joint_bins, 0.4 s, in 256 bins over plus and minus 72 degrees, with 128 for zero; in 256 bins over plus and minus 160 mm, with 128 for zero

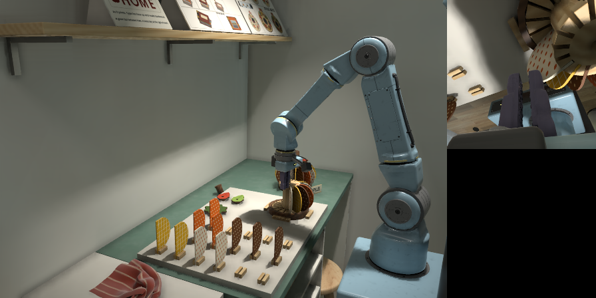R joints 10 12 2 127 -12 48 -7, 417 -55 142, 0 1 -100, -24 -97 -1, 8. Torso joints 453. Base. Camera 47 1084 581, 45 -86 -26, -89 -46 0

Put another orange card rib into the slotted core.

125 144 146 104 114 140 69 43 128 128 128 128
